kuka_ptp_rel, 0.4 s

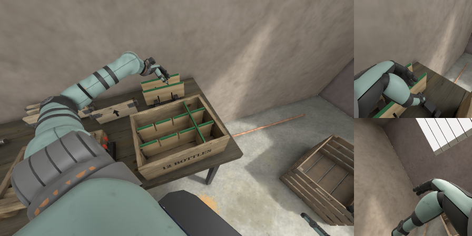R joints -33 12 -10 138 25 -5 57, 343 -189 949, 71 70 -12, 70 -66 27, 81, tips 13 -10 103, 18 89 104, 3 90 105. L joints 4 75 8 97 93 -57 69, 502 485 973, 30 -54 -79, -82 -56 8, 29, tips 13 -18 104, 18 -60 106, 4 -60 105. Torso joints 248. Base. Head 40 46. Camera 113 54 1369, 44 45 -78, 64 -76 -8

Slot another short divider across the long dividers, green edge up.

L: PTP_REL {A1 3.87, A2 -1.66, A3 -4.66, A4 -4.68, A5 -13.74, A6 1.25, A7 14.84}
L: GRIP(29.1)
